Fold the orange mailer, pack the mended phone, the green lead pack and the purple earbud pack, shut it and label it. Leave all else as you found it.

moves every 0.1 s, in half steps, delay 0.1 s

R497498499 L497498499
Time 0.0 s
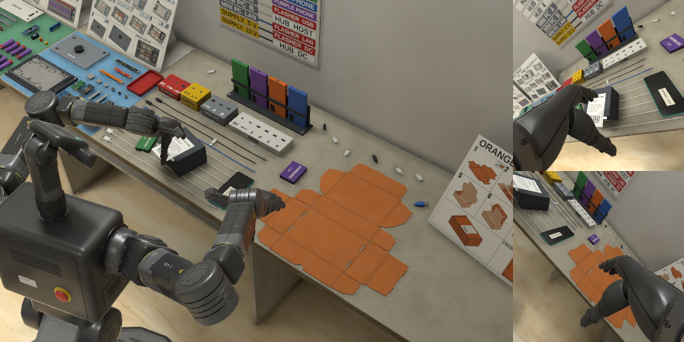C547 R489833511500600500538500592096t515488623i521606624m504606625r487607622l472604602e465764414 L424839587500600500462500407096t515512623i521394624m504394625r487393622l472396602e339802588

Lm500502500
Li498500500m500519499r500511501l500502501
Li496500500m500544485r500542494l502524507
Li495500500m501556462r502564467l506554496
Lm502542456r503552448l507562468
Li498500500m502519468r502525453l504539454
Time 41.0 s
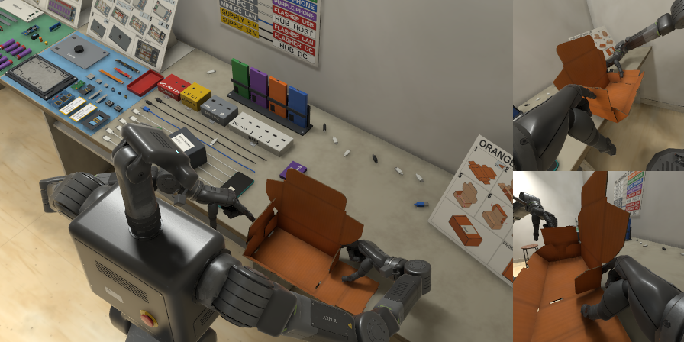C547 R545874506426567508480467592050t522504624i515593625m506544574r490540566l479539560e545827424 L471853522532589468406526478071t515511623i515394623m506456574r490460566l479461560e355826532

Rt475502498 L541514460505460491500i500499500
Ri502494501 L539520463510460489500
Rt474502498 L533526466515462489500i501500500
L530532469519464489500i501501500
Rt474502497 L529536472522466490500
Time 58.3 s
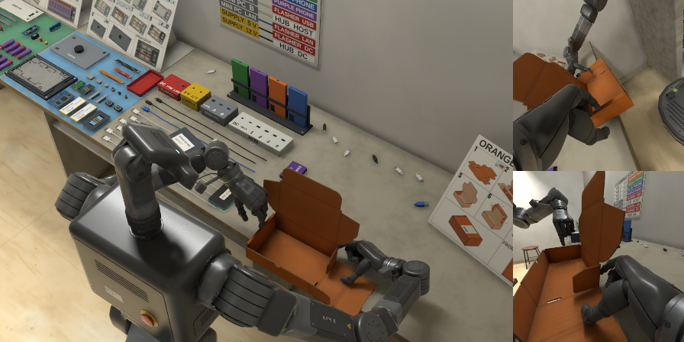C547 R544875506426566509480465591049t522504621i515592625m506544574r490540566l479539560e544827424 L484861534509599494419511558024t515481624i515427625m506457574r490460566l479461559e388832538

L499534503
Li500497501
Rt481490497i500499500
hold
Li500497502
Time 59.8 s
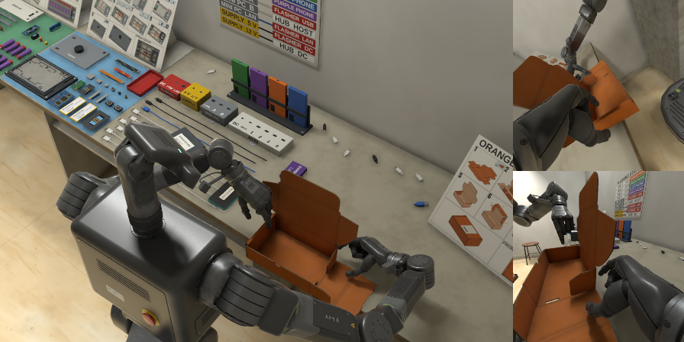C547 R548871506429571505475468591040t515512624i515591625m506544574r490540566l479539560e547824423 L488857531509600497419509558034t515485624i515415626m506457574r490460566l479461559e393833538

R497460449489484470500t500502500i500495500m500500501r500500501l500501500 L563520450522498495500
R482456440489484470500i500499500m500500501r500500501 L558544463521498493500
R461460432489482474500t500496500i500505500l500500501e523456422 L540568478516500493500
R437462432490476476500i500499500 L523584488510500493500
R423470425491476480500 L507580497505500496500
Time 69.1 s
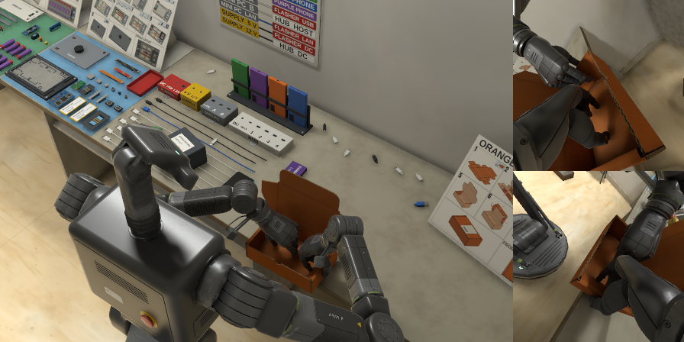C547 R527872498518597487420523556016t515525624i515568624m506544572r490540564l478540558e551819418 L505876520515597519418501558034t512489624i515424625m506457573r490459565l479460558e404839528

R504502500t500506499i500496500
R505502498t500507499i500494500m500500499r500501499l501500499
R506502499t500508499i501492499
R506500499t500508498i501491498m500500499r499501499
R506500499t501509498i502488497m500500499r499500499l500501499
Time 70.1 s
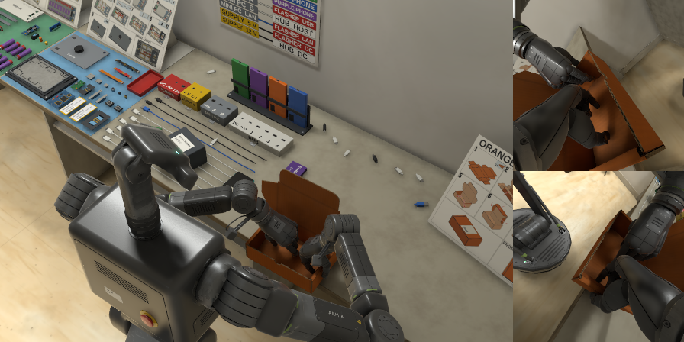C547 R528873497522596485421527555010t515531623i515567625m506544569r490541561l478540555e551819419 L505876520515597519418501558033t512488624i515423625m506457573r490459565l479460558e404839528

R508498499t501513496i503480494r500500499l501500499
Rt501514496i503478493r500500498
Rt501515495i503477492m500501499
Ri504476492l500501499
Rt502517494i504475491
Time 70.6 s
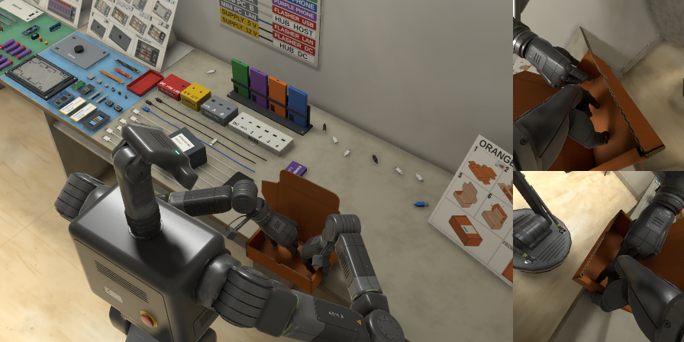C547 R528873497522596485421527555006t515533623i515566625m506544567r490541559l479540554e551819418 L505876520515597519418501558034t512488624i515423625m506457573r490459565l479460558e404839528

Rt502518493m500500499r500501499
Rt502519493i504477491l500500499
Rt502521492r500501499
R503500501t503522491i504479491m500499499
Rt503524490i503480491r500500499
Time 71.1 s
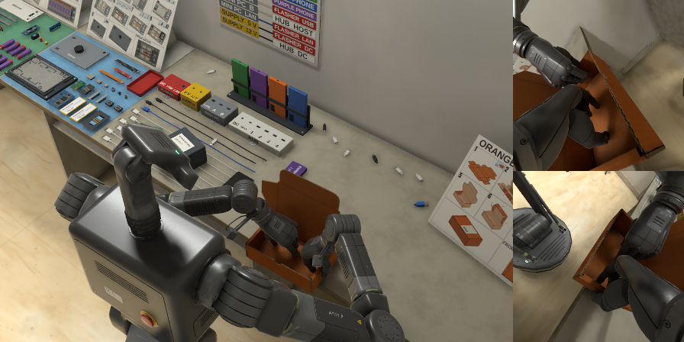C547 R529873497523596484421528555000t515535623i517556623m507545565r490542558l478541553e551819418 L505876520515597519418501558034t512489624i515423625m506457573r490459565l479460558e404839528

Rt503526489i503481491
Rt504527488i504480490m500499498r500500499l500501499
Rt504529487i504478489
Rt505530486i505477488r500501499
hold
Rt504528487i504478489r500501499
R503504503502500504500t503522491i503484493m500500498l501500499
R503510503504502505500t503517494i502488496
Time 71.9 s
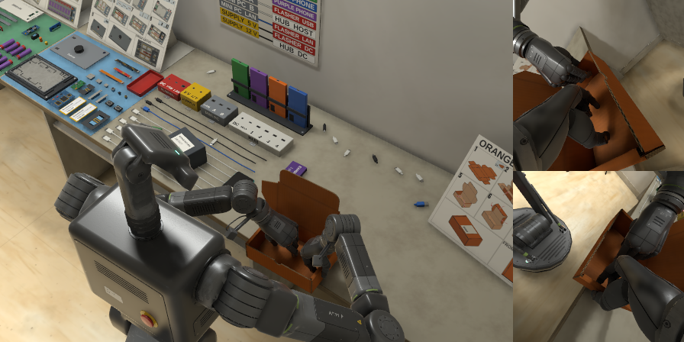C547 R529873497523596484421528555000t515536623i517555623m506546564r490543556l478542551e551819418 L505876520515597519418501558034t512489624i515423625m506457573r490459565l479460558e404839528

R503514503506502508500t502514495i501492497
R503520501506500508500t502512496i501494498
R503520501503500507500t502511497i500497499
R503518501t502510497i500499500
Ri500501501
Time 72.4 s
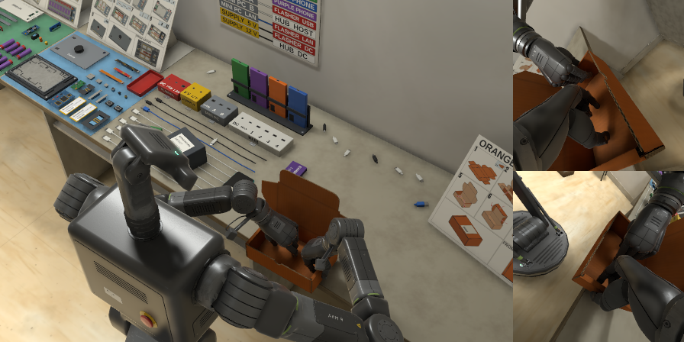C547 R528874497518598488420522556002t515533624i517553623m507547561r490543556l478542551e551819417 L505876520515597519418501558033t512488624i514423625m506457573r490459565l479460558e404839528

Rt502510498
R504514500i499501501m500499502
hold
Rt501510497i500501500
Rt501509497
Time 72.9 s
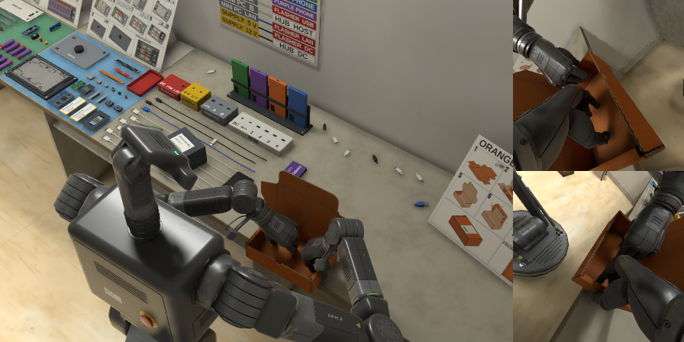C547 R528874497518598488420522556003t516532624i516555624m507546560r490543556l478542551e551819417 L505876520515597519418501558033t512488624i514423625m506457573r490459565l479460558e404839528

Rt500504499m500500501
R504510500t500500501
R504508500t500499500i500501500
R504504498t500499500i499502501m500500501
R505492498504500509500t500498499i499503500
R509472496510500517500t500497500i499504501m500500502r500499501l500500501
R511452500515500524500t500492500i499511501m500498506r500500503l500499501
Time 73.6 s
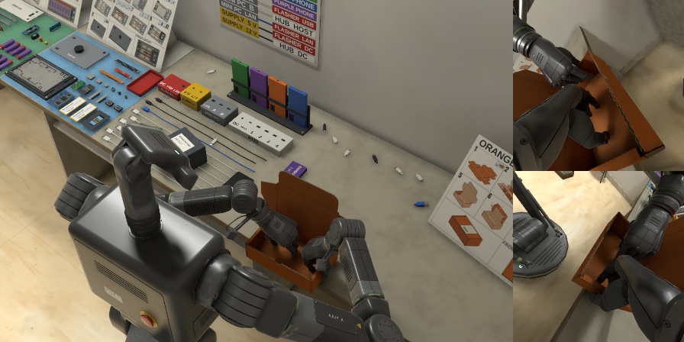C547 R528873497515598490419519556008t516530624i516558624m507547561r490543556l478542551e551819416 L505876520515597519418501558033t512488624i515423625m506457573r490459565l479460558e404839528

R511440504518500527500t499490500i499515501m499497509r500498505l500498505
R519440503518500525500m499498509r500499503l501497505
R532444499514500522500i500507500m500500503r500497504l501499506
R539462494509500516500m500500502r500498504
R539482494507500512500i500501500m500500502l500500503
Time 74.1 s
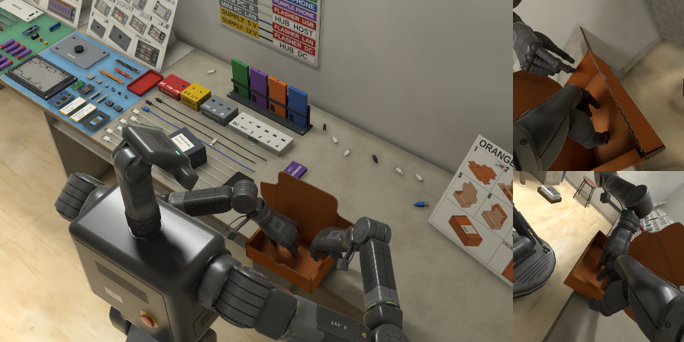C547 R533859497496600504418494557024t515520624i515573625m506544570r490540562l479539557e553815409 L505876520515597519418501558034t512489624i515424625m506457573r490459565l479460558e404839528

R524502496m500499504
R513514501502500504500r500500502
R503522503m500500502
R500526504
R500528504r500501501
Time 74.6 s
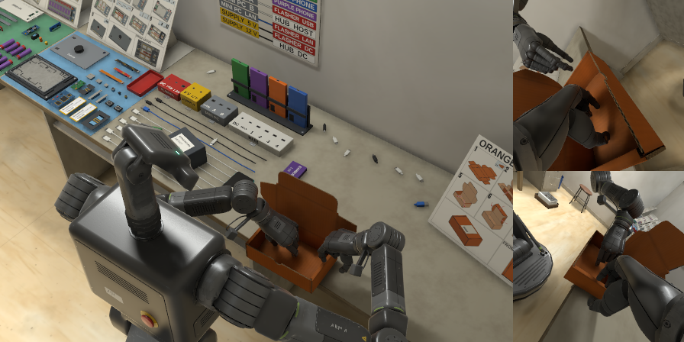C547 R537861495491599506419489557025t515519624i515574625m506543574r490540566l479539559e553815406 L505876520515597519418501558034t512489624i515424625m506457573r490459565l479460558e404839528

R500530504
R503530501
R503528501i499501501
R503526501
R503526501
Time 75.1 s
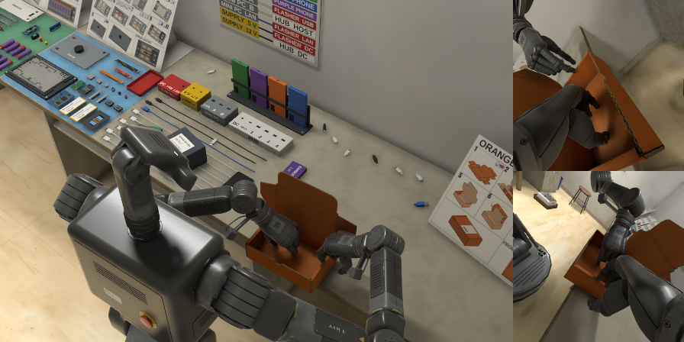C547 R536863496490599508419487557025t515519624i515574624m506544574r490540566l479539559e552816406 L505877520515597519418501558033t512488624i514423625m506457573r490459565l479460558e404839528

Ri499502502
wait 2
L495492502t503494500i501502500
L495454502t504483499i502512499m500500498r500500499l500500499
Ri499503501 L496418506492500501500t504474495i503525495m500500497r500500497l500500497
L490404511490500502500t503470492i503529491m500500497l501500497
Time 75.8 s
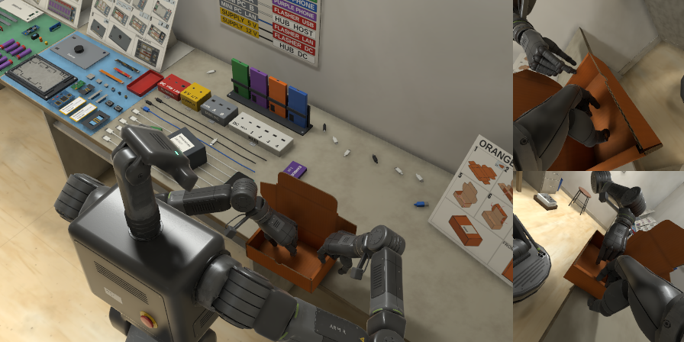C547 R536863496489599508419486556024t515519624i516573625m506544574r490540566l479539559e552816406 L505873520514597518419501558026t514482624i515426625m506457573r490459565l479460558e404839529

L477414517485500505500t500507501i499491501m500500502r500500502l500500502
L463432525481500506500m500500502r500500502l501501503
L462462528485500505500i498479505r500500502
L476486519m500500502r500500502
Ll500500501
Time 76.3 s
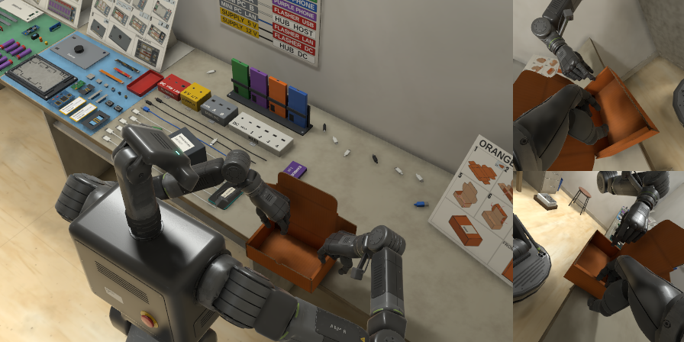C547 R537863496489599509418486556025t515519624i515574625m506544574r490540566l479539559e552816406 L498855524511599507418505557021t516478624i515427625m507457573r490460564l479461559e402833537

Ri498503501
R502500504500500500500 L502500504
R502500504 L502500504
Ri499503501
hold
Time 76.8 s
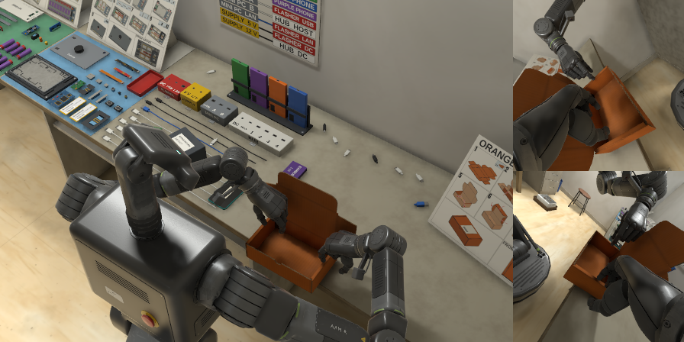C547 R537862496488599509419485556026t515519624i514576626m506544574r490540566l479539559e552816406 L497855524511599506418505558025t515481624i515425625m507457574r490460566l479461560e401833537

Ri500499500
R497502499 L496500500
R498510496497500497500i501497499 L475502513494500501500
R498520496494502496500i501497499 L446504532487500501500
R497518497496502495500i501497499 L428504545484502503500
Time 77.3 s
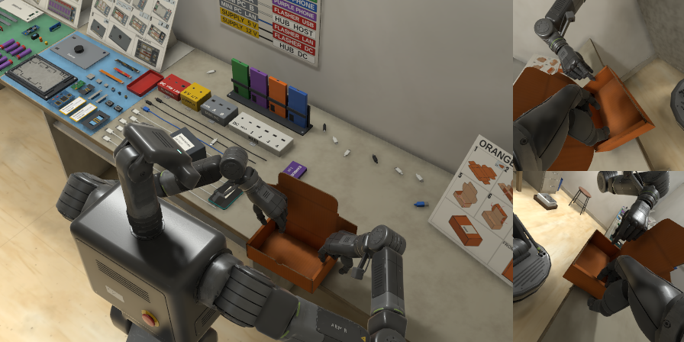C547 R537864496490599508418487556026t515519624i514577626m506544574r490540566l479539559e552816406 L496855525510599505418506557025t515481624i515425625m507457574r490460566l479461560e400833537

Ri500498500 L424506546484502503500
Ri500498500 L446514532488502503500
Ri500499500 L474524516
L495530502498500501500
L501532497
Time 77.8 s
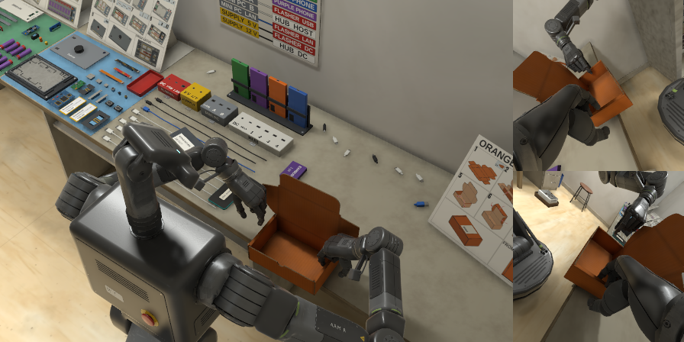C547 R537866496492599506419490557025t515519624i515574626m506544574r490540566l479539559e552817406 L482858534509599494419510558025t515481624i515425625m507457574r490460566l479461560e388832539

L501532497
L499528498
L497520499
L498510501
hold
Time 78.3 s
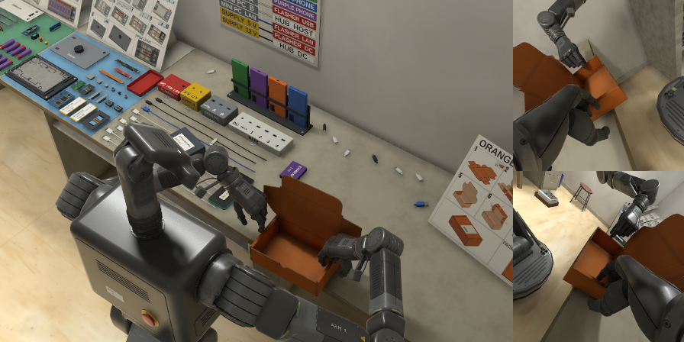C547 R537866496492599506419489557025t515519624i515574625m506544574r490540566l479539559e552817406 L483865533508599494419510557024t515481624i515426625m507457574r490460566l479461560e387834536

hold
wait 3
R497498497 Li500500501
R497496497
hold
hold
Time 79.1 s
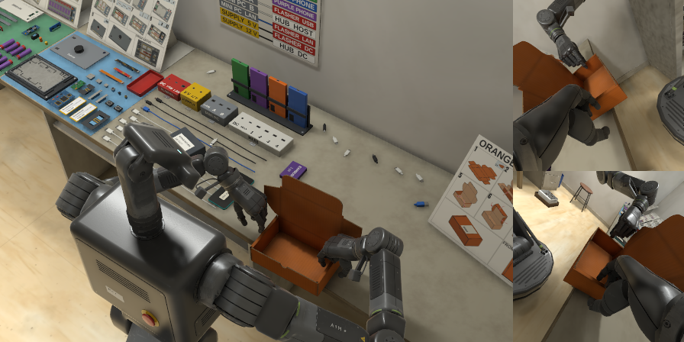C547 R537866495492599506419489557025t515519624i515574625m506544574r490540566l479539559e552817406 L483866533508599494419510557025t515481624i515425626m507457574r490460566l479461560e387834536

Li500500499
hold
R497500499t500503500i500496500 L497492499t500497500i500504499
R493500499497500499500t500504499 L497466497501498502500i500505500
R488502499497498497500t501513498i501488498m500500498r500500498l500500499 L499446492502496504500t500487498i501514498m500500497r500500498l500499498
R486502498498496495500t500501500i500498500m500500501r499500500l500500501 L514454476503496503500t499500500i500499500m499500500r500501500l500499500
R486502498498498495500t501507499i501492498m500500499r500500499l500500499 L527482462503498503500t500491498i501508498m500500499r500500499l500500499
